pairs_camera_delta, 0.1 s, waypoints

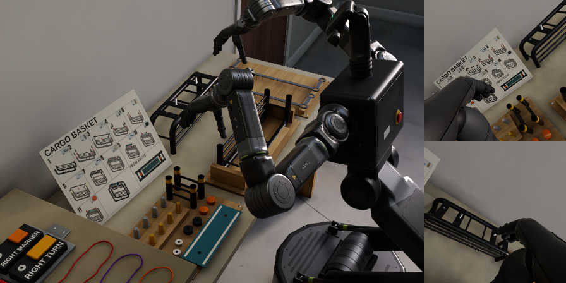R 61 -296 1797, 0 80 60, -83 -34 45, 96, tips 15 -12 123, 21 106 124, 4 106 125, -13 107 122, -28 104 102. L -17 -39 1504, 0 80 60, 83 34 -45, 96, tips 15 12 123, 21 -106 124, 4 -106 125, -13 -107 122, -28 -104 102. Base. Camera 1180, 0 -80 -60

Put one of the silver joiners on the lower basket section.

R: position x=+0 y=+0 z=+0 rotation rx=-0.1 ry=+0.0 rz=+0.1 | L: position x=+0 y=+0 z=+0 rotation rx=-0.1 ry=-0.1 rz=+0.0 grip=-24 index index_x=-5 index_y=+0 index_z=+0 middle middle_x=+1 middle_y=+60 middle_z=-41 ring ring_x=+2 ring_y=+64 ring_z=-36 little little_x=+6 little_y=+58 little_z=-12 | base forward=+0 left=+0 turn_left=+0.0
